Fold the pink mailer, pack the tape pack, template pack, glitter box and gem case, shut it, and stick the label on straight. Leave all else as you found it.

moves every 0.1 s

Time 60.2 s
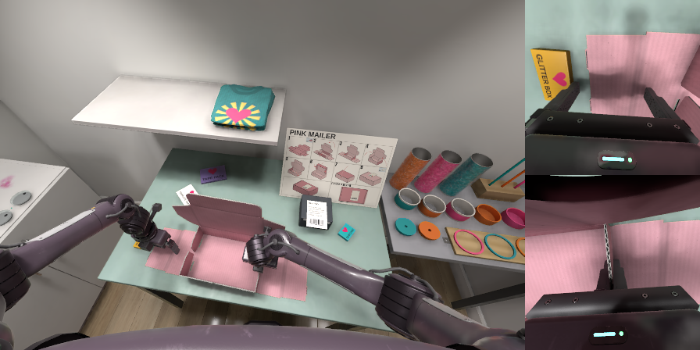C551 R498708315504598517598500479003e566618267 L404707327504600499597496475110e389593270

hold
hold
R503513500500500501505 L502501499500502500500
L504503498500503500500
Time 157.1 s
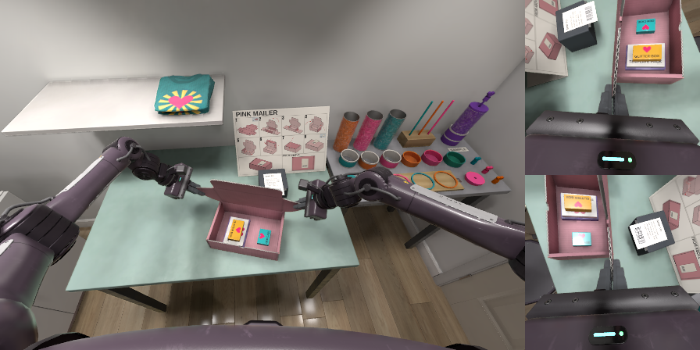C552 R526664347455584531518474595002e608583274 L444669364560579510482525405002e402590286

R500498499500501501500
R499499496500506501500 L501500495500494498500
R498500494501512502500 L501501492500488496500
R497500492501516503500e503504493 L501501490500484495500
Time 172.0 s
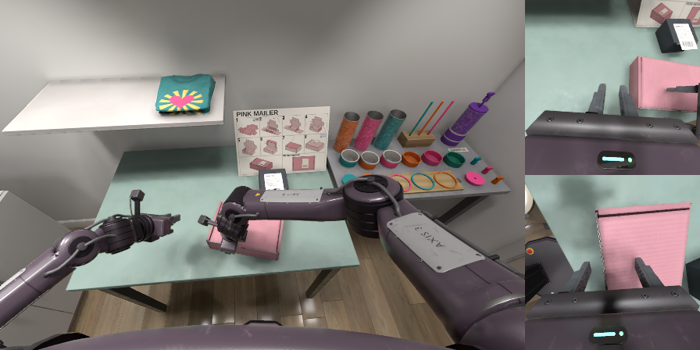C551 R472685326486597520519483597074e548585300 L426663336522576561597486482022e380591226

R502480499e501489506
R501491499
R500497499
hold
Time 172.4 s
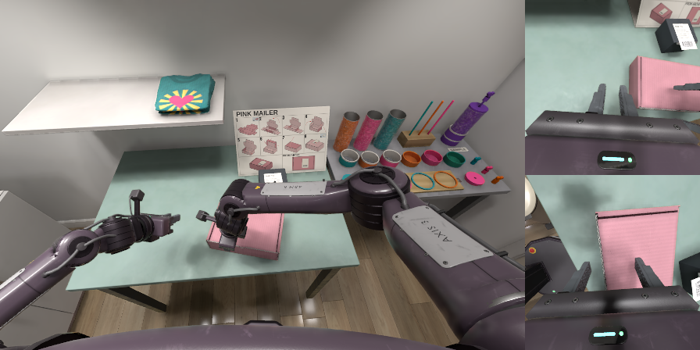C551 R472680326486597520519483597074e549582302 L426663336522576561597486482022e379590226

R501499499500500500460 L501499499500500500525
R506499503503498501460 L506500502500504501500
R514497510508496502460 L512501508500509503500
R522496516512494503500 L517502514499513504500
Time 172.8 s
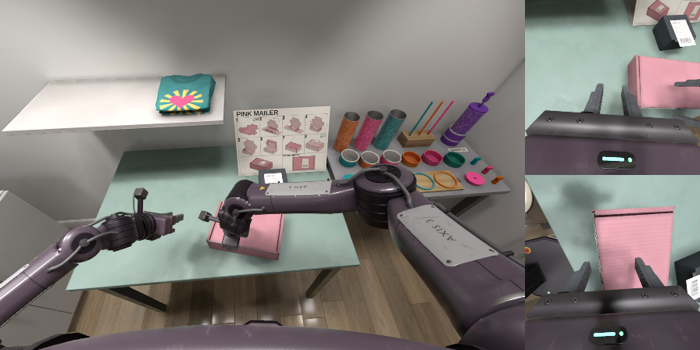C551 R474679329485596525516478596074e553581303 L429664338525576560596488476037e380592229

R526494520515492504500 L520503517499516505500
R527494521517491505467 L520503517500517506500
R527493521517491505500 L518502514500517507500
R527492520517492505500e529483500 L517501513500517508500
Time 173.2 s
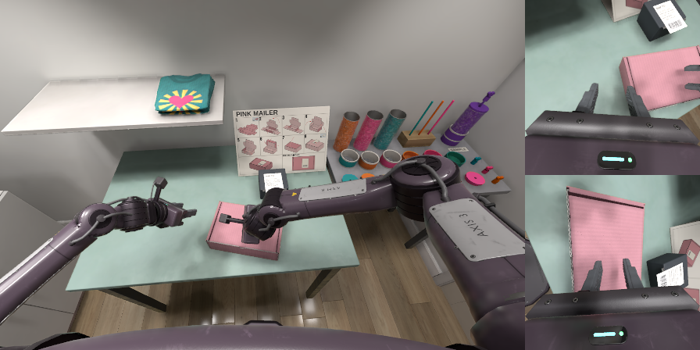C552 R485677337474586544506456590034e568576303 L436665345532579552588496452047e383597241

R526492520517492505500e527485498 L516501512500516508500
R526492520516491505500e530496492 L515502512500516507500
R527492521517492505500e532505487 L514502512500516508500
R527492520517492506500e529510485 L515501512500516509500
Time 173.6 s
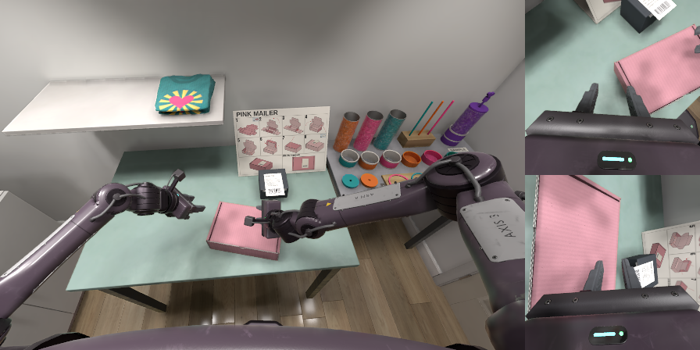C551 R497674347462571560500436576030e582573300 L443667351534583544573506432047e387600253

R527492520517491505500e526512483 L515501511500516509500
R526491520517491505500e523515482 L515502511500516509500
R526491520518492505500e519518481 L515503511501516509500
R526491519518492505500e517519480 L516503511501515509500
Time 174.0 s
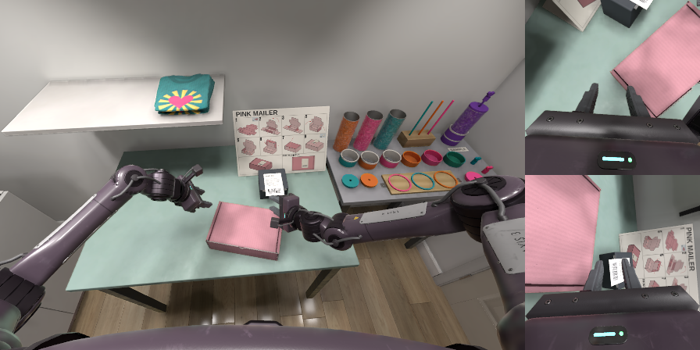C552 R508671356450551569496418558030e592579292 L449668357532588536553515416047e393600264

R527490519517491505500e513519480 L516502510500515509500
R527490519517491505500e508520482 L517502508500515510500
R527491518517492505500 L519501507501515511500
R524492515516493505500 L520501506501515511500
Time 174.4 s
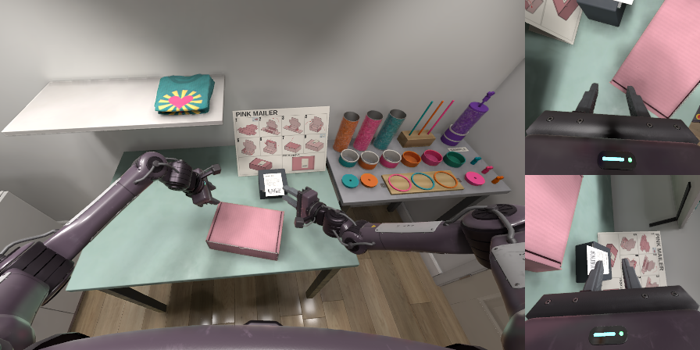C552 R519667364437529572496406534030e596586284 L456669361526592530529522407047e400600275

R520492513514493504500 L521500505501515511500
R513495507509495502500 L522498502501514511500
R506497502 L523494499501514511500
L524488495500514511500
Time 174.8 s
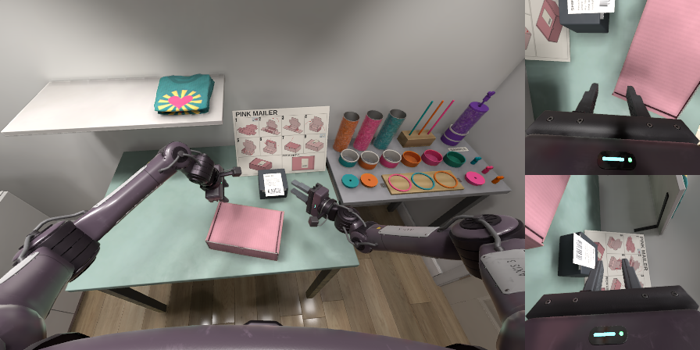C552 R526665368431517571497402521030e594591282 L466669363516595526504526404047e409598284

L525483492499513512500
R499499499 L522480490498511511500
L516479490497507508500
L509485492497504505500e514489515
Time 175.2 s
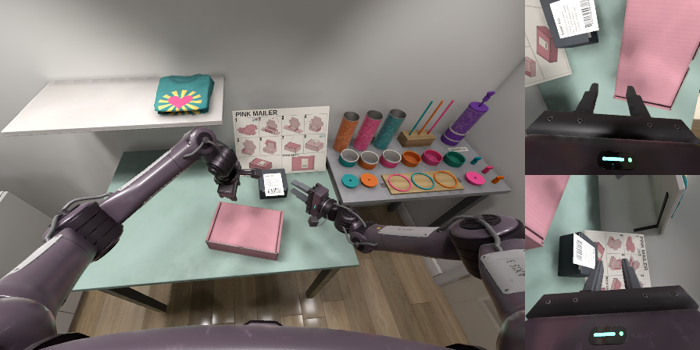C552 R525665368431517571498402521030e593591283 L475661359505597522484522404047e418595292

L502493495
L499498498
L499499498500500500500
hold
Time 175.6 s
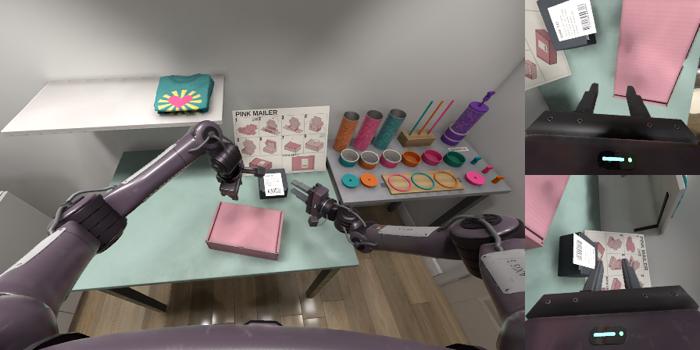C552 R525665368431517571498402521030e594591283 L476659358504598520482521404047e419593294

hold
hold
L499499499
L498499499
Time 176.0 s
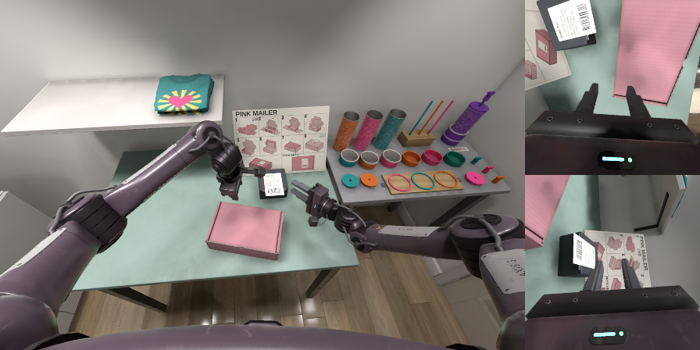C552 R525665368431517571498402521030e594591283 L476659358504598520482521404047e419593294

R498498499
hold
hold
hold
R500502498 L500502499
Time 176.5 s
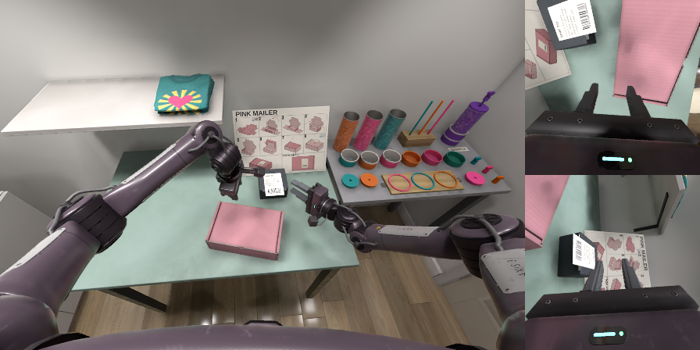C552 R525665369431517571498402521030e594591283 L476659358504598520482521404047e419593294

R500509498e496512500 L499509499e502509501
R499517499e496520501 L499517498e502517501
R499522499e496525501 L499522498e502521501
R499521499e496524500 L500522500e502520501
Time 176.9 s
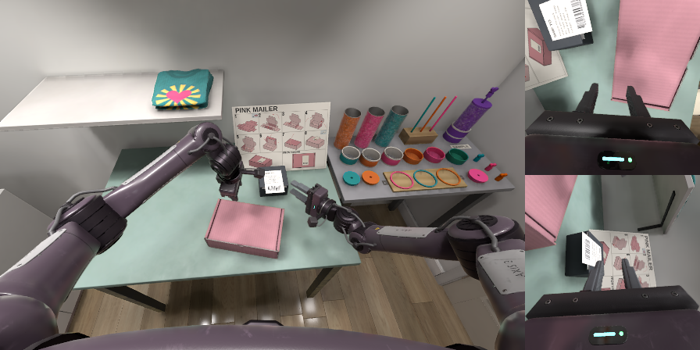C552 R525666368431517571498402521030e593592283 L476660358504598520482521404047e419593294

R500517499e498521500 L500519499e502519502
R500510499e501514501 L500511498e502514502
Re500506502
hold
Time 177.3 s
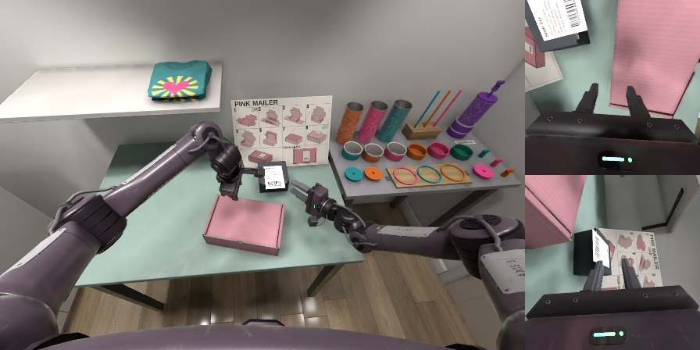C552 R525665368432517571498402521030e594591283 L476659358504598521482521404047e419593294

hold
hold
hold
R495508502
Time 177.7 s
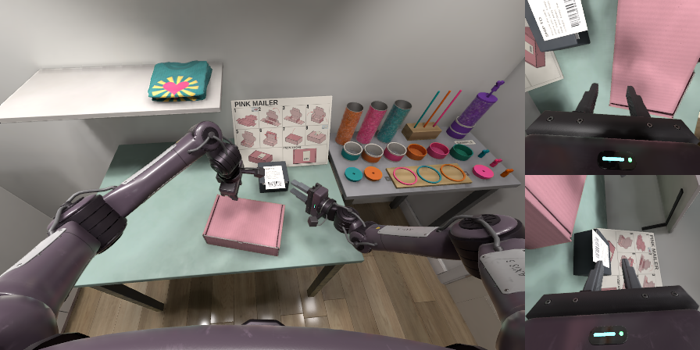C552 R525665369431517571498402521030e594591283 L476659359504598520482521404047e419593294

R491517505
R488521506
R487520508500501501500
R486514509
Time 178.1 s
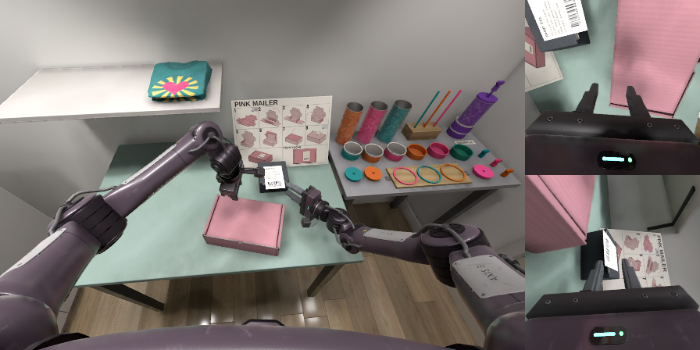C552 R521674372431516571499402521030e582600282 L476659358504598520482521404047e419593294

R487507510
R489503511
R490502509
R494500505
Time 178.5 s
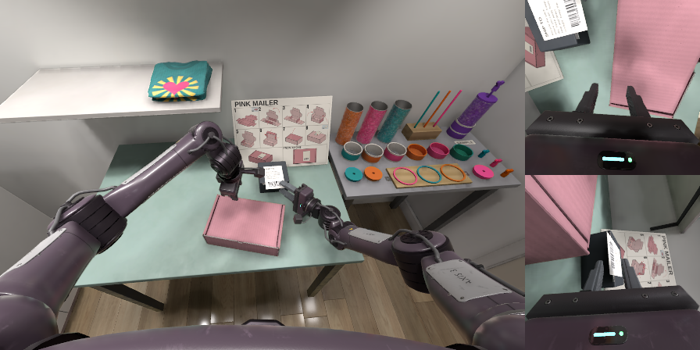C552 R516677377432516571499402521030e572605282 L476659358504598520482521404047e419593294

hold
hold
R500498498500500499470
hold
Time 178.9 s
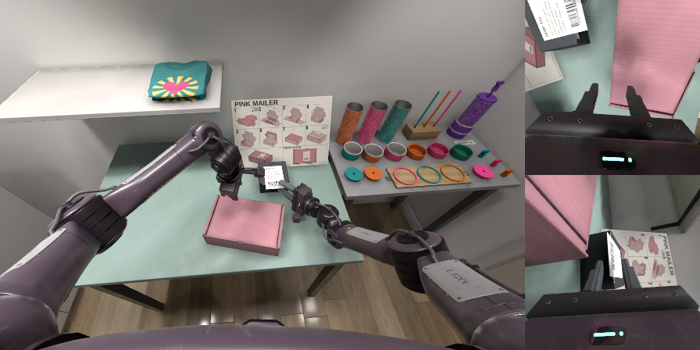C552 R515677377432516571498402521030e572605282 L476659358504598520482521404047e419593294

hold
hold
hold
hold
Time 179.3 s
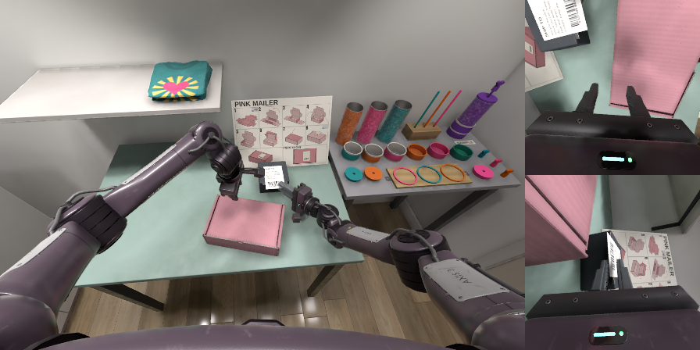C552 R515677377432517571498402521007e572605282 L476659358504598520482521404047e419593294

hold
R500501498500500500500
hold
hold
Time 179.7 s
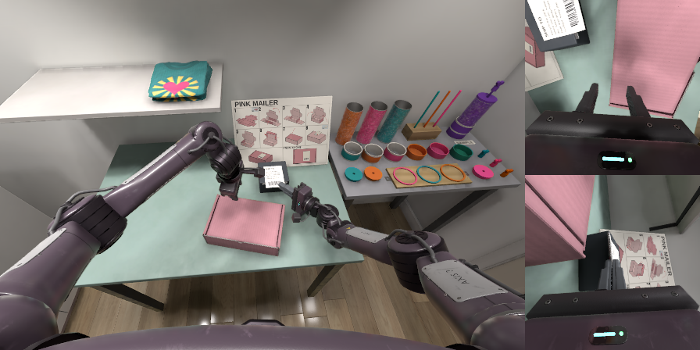C551 R515676378432515572499402520000e571605282 L476659359504598520482521404047e419593294

R500495499
R500488498
R500476498
R501469496
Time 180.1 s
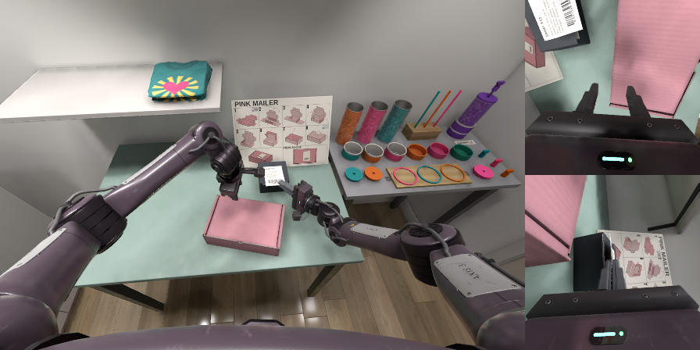C552 R515671377432516572499402520000e579600284 L476659358504598520482521404047e419593293

R501466493500500500500e528471511
R498470490500501500500e522475508
R494478484500502500500e516483503
R489487477500503500500
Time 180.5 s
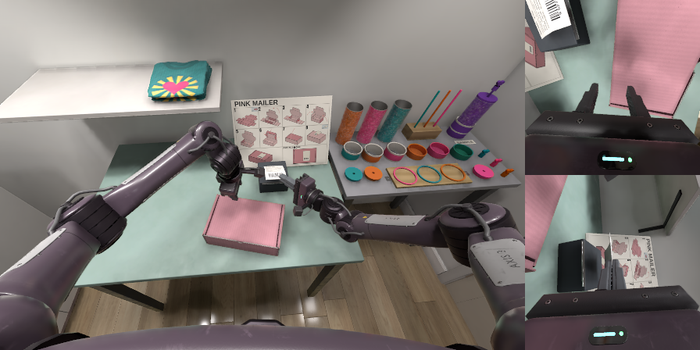C552 R514659372434516573499402521000e592588287 L476659358504598520482521404047e419593294

R483494468500505500500
R479498460500506500500
R477500456500506500500
R477500457501507500500e493515494
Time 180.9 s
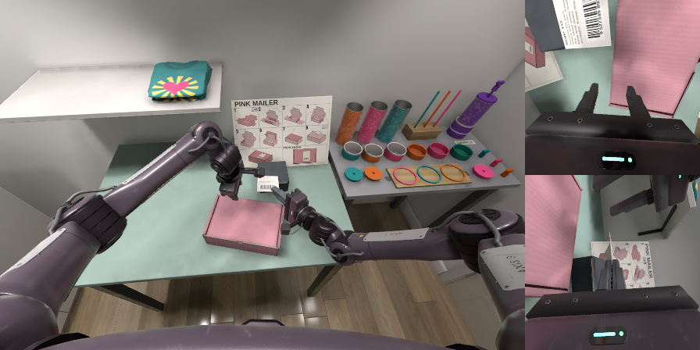C552 R506658357440517578500402521000e593590284 L476659358504598520482521404047e419593294

R477500457501507501500e489518494
R478501457500507501500e487520492
R479501459500507500500e484522491
R480503462500506500500 L501499499
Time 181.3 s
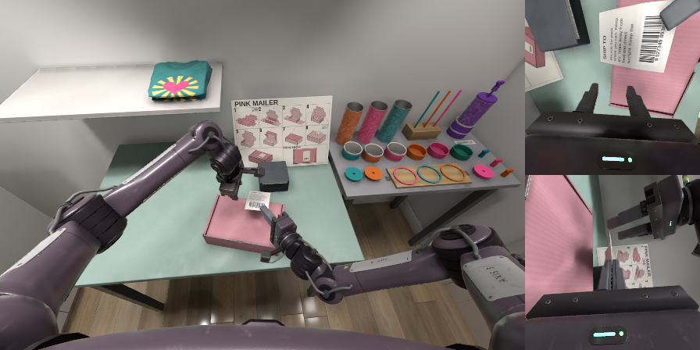C552 R497658339449517584503402521000e588598281 L476659359504598520482521404047e419593294

R485507470501504500500e485523485 L509503497e506496505
R491512480501503500500e488521482 L518507496e511494507
R496518488e489517485 L524509496e516498507
R499522493e489513490 L527510496500499500500
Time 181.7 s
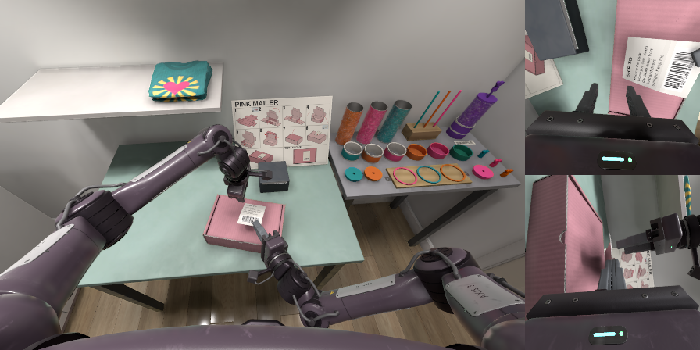C551 R492664330453516587504402520000e582608274 L483662358504598520482521404047e423592296

R499520495e490509494 L526509496
R499514496 L521507496
R499507496 L512504497
hold
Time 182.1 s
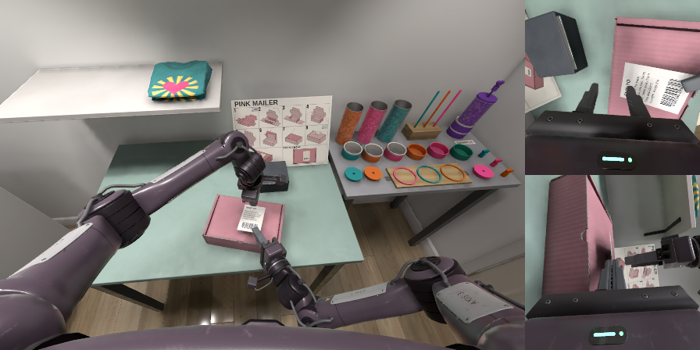C552 R491671328453516587504402520000e579611271 L491666357503598520483521404047e430593297

hold
hold
L499506499499500500500
L499514499497500500500
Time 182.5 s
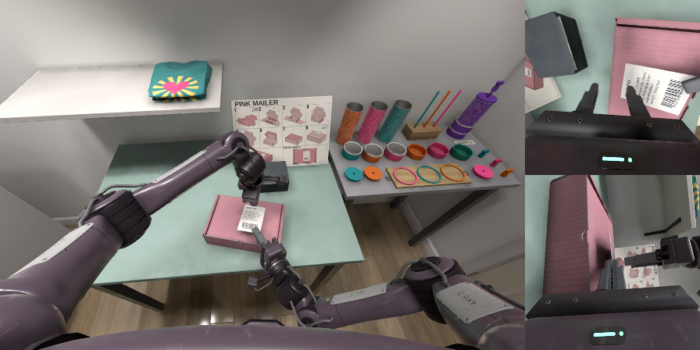C551 R491671328453516587504402520000e579611271 L492667357503598520483520404047e430593297

L500517499
L500516499499500500500
L499514498
L499511499
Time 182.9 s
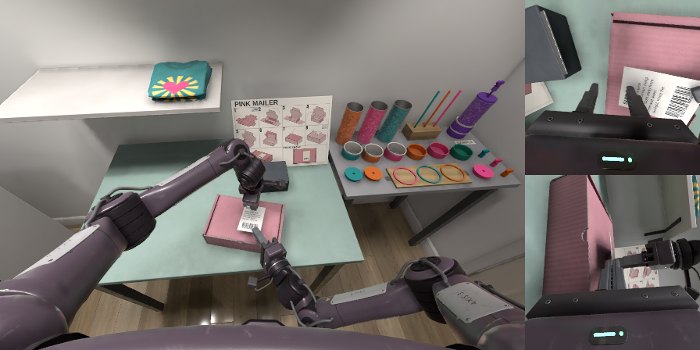C552 R491671328453516587504402520000e579611271 L491674357503599517483517403048e432595296

L500506499
R500500499500500500513
hold
hold
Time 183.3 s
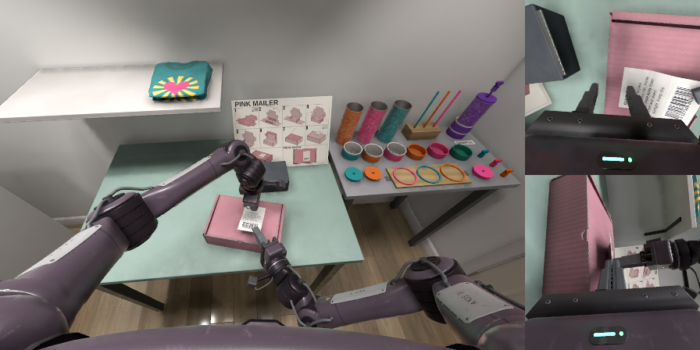C551 R492671329453516587504402520000e579611272 L492675357503599516483517403047e433595297

hold
R500499499
hold
R500499498
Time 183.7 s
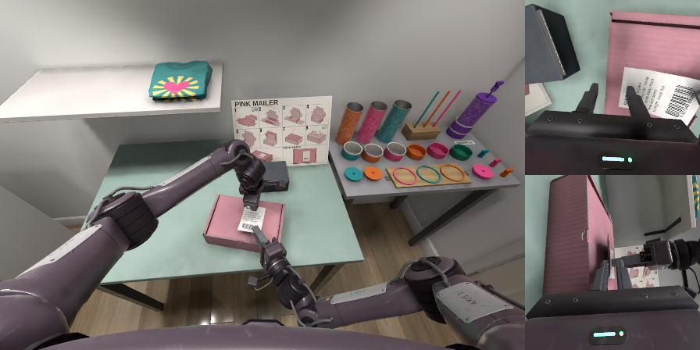C551 R492671329453516587504402520013e579611272 L492675357503599516483517403047e433595297

R499498492
R498497484500500500540e503504492
R498495479500500500540e506506486
R500491477500500500540e510505482 L500503499
